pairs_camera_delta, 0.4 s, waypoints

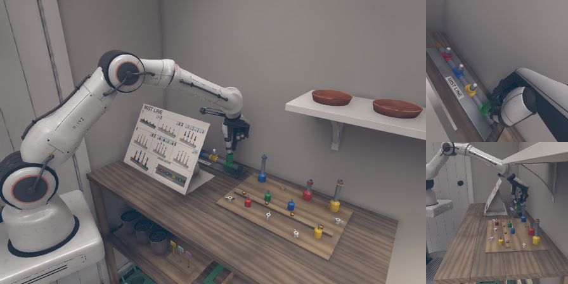R 78 28 1210, -1 91 40, 27 -39 88, 23, tips 21 44 177, 34 88 178, 8 89 178, -14 57 94, -30 55 84. Base. Camera 639, 2 -91 -41

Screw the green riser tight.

position x=-1 y=+0 z=+1 rotation rx=+0.8 ry=-10.8 rz=-4.2 grip=+1 thumb thumb_x=+0 thumb_y=+0 thumb_z=+0 index index_x=+0 index_y=+0 index_z=+0 middle middle_x=+0 middle_y=+0 middle_z=+0 ring ring_x=+0 ring_y=+0 ring_z=-1 little little_x=+0 little_y=+0 little_z=+0 | base forward=+0 left=+0 turn_left=+0.0
